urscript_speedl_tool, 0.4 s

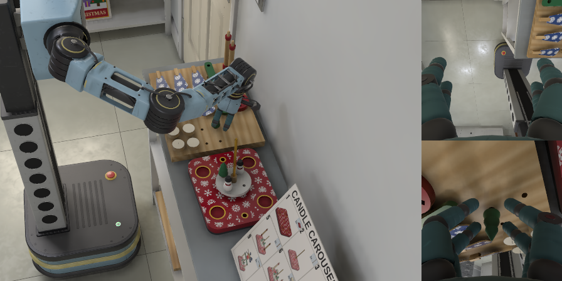R 88 1409 1293, -20 98 6, -27 0 -96, 31, tips 19 -24 131, 19 24 131, -19 23 131, -19 -23 131. L -112 1156 1723, 0 100 0, 23 0 -97, 112, tips 19 66 131, 19 -66 131, -19 -66 131, -19 66 131. Base. Camera 1475, 3 76 65, 100 -4 0

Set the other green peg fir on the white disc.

speedl(in_tool([-0.002, -0.001, -0.003, 0.00, 0.00, 0.00]), a=5) # right
rq_move(215) # right
set_thumb([0.000, 0.022, 0.000]) # right
set_index([0.000, -0.016, 0.000]) # right
set_middle([0.000, -0.019, 0.000]) # right
set_ring([0.000, 0.014, 0.000]) # right
speedl(in_tool([0.000, 0.000, 0.000, 0.00, 0.00, 0.00]), a=5) # left
rq_move(0) # left
set_thumb([0.000, 0.000, 0.000]) # left
set_index([0.000, 0.000, 0.000]) # left
set_middle([0.000, 0.000, 0.000]) # left
set_ring([0.000, 0.000, 0.000]) # left
set_base([0.000, 0.000, 0.000])
